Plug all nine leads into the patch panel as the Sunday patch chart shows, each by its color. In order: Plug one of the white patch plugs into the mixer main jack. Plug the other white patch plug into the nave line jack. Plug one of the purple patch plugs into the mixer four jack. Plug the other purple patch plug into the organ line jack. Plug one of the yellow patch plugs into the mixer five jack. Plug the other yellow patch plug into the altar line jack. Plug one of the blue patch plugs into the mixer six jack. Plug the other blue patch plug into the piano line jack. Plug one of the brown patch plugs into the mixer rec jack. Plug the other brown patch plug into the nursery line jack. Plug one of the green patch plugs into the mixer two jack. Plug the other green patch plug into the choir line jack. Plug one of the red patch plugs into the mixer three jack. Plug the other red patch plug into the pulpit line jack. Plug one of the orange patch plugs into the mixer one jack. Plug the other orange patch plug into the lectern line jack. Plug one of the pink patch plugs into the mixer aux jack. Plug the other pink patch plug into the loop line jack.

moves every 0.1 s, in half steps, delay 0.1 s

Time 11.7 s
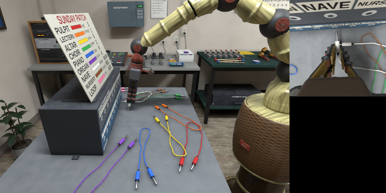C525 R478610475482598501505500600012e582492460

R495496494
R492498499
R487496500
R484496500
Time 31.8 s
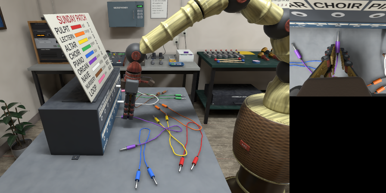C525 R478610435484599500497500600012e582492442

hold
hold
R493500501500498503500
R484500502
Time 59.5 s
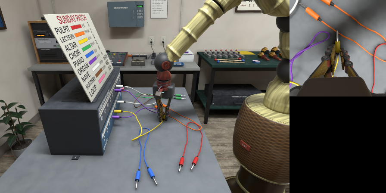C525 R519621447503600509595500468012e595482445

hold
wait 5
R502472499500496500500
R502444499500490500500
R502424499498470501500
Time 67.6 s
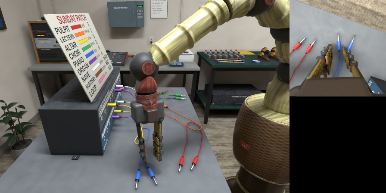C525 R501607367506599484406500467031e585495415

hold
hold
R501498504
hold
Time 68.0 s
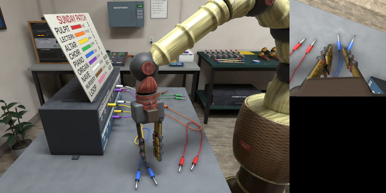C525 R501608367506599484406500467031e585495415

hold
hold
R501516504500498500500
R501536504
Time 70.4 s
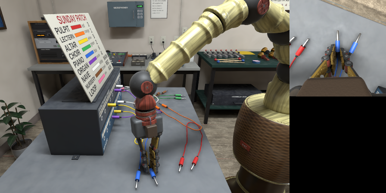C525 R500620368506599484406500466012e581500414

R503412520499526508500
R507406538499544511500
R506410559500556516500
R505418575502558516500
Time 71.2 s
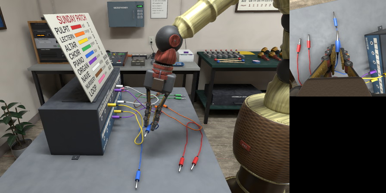C525 R501587392476597492408480535012e607473429

R490450594511564514500
R484460596514566514500
R477476600517566512500
R468490602519564511500
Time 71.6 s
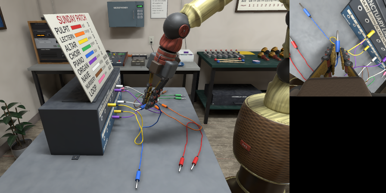C525 R498579412467593513436468570012e612470432

R462506601517562509500
R458516599519562508500
R457524597519560505500
R457528595518556504500
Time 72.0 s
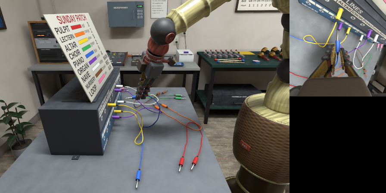C525 R489582432474589537474456586012e600478431

R464540587515546503500
R471550579512534503500
R482560568508518501500
R489566557504508502500
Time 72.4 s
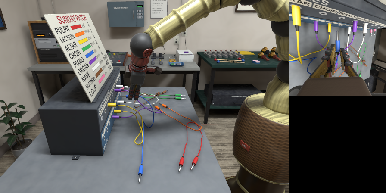C525 R482593448484585550497449586012e587488433

R491570547
R490568546
R490562539
R488548530
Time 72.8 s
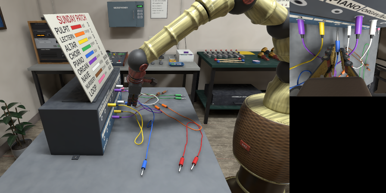C525 R480607457484585550498449586012e581495436

R494526518
hold
hold
hold
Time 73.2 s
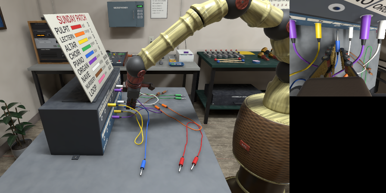C525 R479611460484585550498449586012e579497437

hold
hold
hold
R502496499
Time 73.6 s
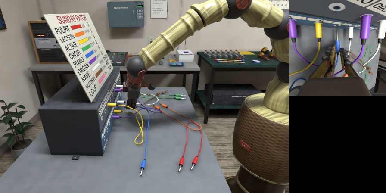C525 R478611460484585550498449586012e579497437

hold
hold
hold
hold
R496496498
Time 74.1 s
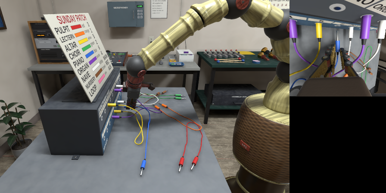C525 R478611459484585550498449586012e579497437

R488496497501502502500
R485496497
R484496500
R481496502
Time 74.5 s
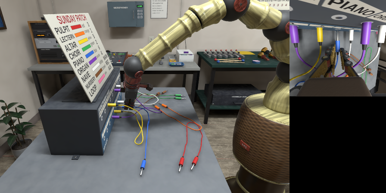C525 R475611459484585551499448586012e577500436

R477496503
R471496502
R468496502
R466496502
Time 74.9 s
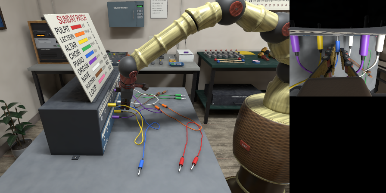C525 R470611459486585551499448585012e573504436

R462496500
R463498501
R473496501
R483496501
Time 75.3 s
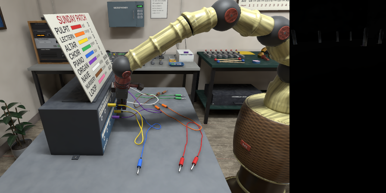C525 R467611459488585552500448585012e570509436

R493496501
R497496500
R502496499
hold
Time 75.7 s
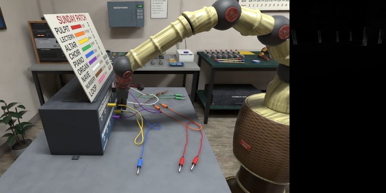C525 R467611459486584552500448585012e571507436

hold
R500496500498498501510
R500496500500498500506
hold
hold
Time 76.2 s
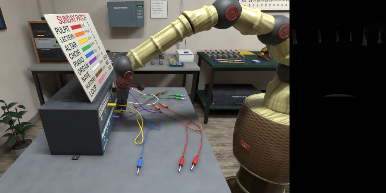C525 R467611459485584552499448585013e571506436

hold
hold
R506490498
R510478490
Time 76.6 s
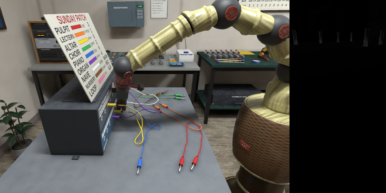C525 R467611459485584551499448585018e572506436

R516462478
R527448469
R537442463498498501513
R542438457496492501500
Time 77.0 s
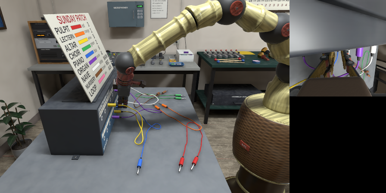C525 R471603454484584551499448585018e578498434

R543438448493482498500
R537440433486464495500
R528440422481448492500
R523442416479440489500
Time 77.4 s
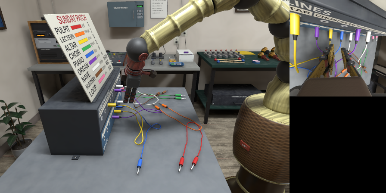C525 R479591442476588541481454587029e591484433

R519448411476436486500
R518462407476436483500
R519476404478438482500
R519494401482440481500
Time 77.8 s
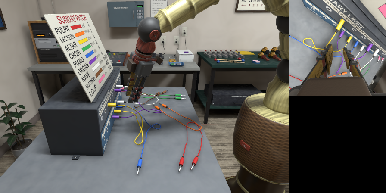C525 R484582423473595516440470574031e598478433

R517510402485444481500
R519530404488450481500
R518544410489454483500
R517558415492460486500
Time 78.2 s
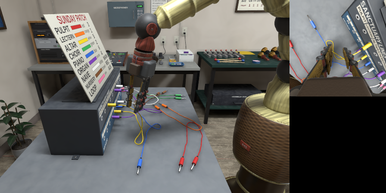C525 R487585402483599499413486548031e594482429

R517566421493466488500
R516572424496470488500
R514570428496472488500
R513558442495478491500
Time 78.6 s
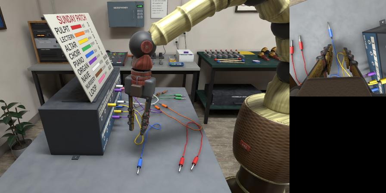C525 R491600385494600494403496525031e586491421

R511542456498484494500
R507520479498490497500
hold
R501496504498500501500
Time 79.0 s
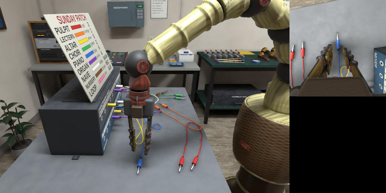C525 R492608377499600492401500515031e583496418

hold
hold
R501518502
R501538504
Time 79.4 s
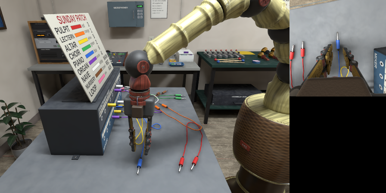C525 R492608377499600492401500515031e583496417

R501550507
R498544507
R501536504
R502528503
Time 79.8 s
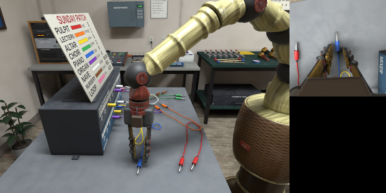C525 R492618378499600492401500515031e580501417

R502514503
R502502503
R502500503498500501468
hold
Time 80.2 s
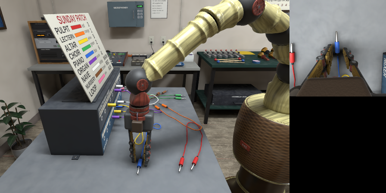C525 R492621378499600492401500515031e579501417

R502502503500500500500
hold
hold
hold
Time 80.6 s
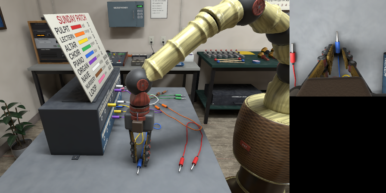C525 R492621378499600492401500515019e579502416

hold
hold
hold
hold
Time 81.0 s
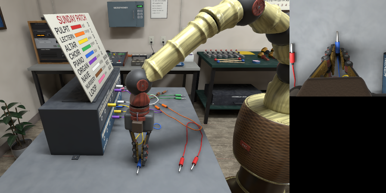C525 R492621378499600492401500515012e579502416

hold
hold
R501472504498502501500
R500442513500508500500
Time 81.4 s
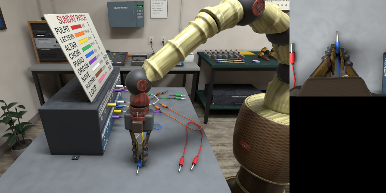C525 R492621378499600492401500516012e580501417

R500414533500528500500
R503410556500546500500
R500408568500558500500
R500410571500560497500
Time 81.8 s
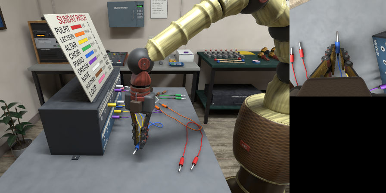C525 R492603388495600492410499544012e586490423

R499414570502562499500
R498416572502562499500
R499422580502562499500
R499428587502562499500
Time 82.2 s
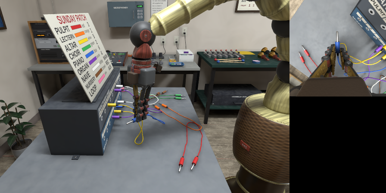C525 R491586403493600494438500579012e593481431

R498444595502560499500
R498458601502558499500
R499484605500550500500
R498506608500542500500
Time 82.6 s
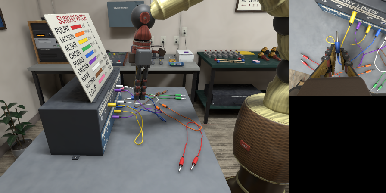C525 R490577424491600498476500597012e596477439

R496526605502534499500
R490530597502530499500
R472532578503522500500
R455530556501514502500
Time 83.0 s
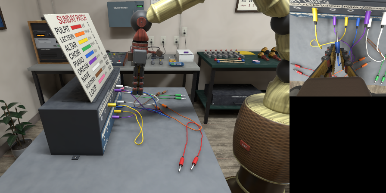C525 R487584444492600499498500600012e592480446

R447524529501508502500
R452516510
R472506499
hold
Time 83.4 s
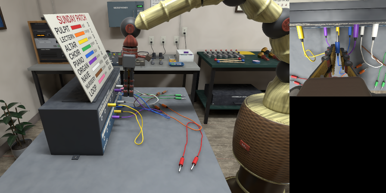C525 R477589448492600500501500600012e584488448

hold
R504494499
hold
hold
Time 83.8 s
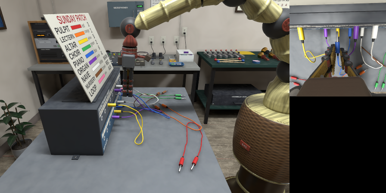C525 R477588448491600500501500600012e584488448

hold
R502496499
hold
hold
R497494500
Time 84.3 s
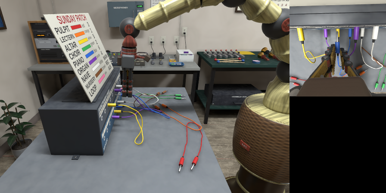C525 R477588448491600500501500600012e584488448

R493494501503502500500
R488496501
R487498500
R482498499
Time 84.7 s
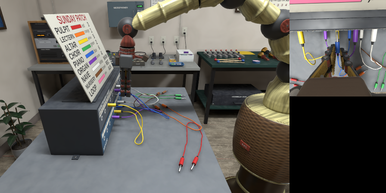C525 R474588448491600501502499600012e581490448

R477494500
R473496501
R470496501
R466496502
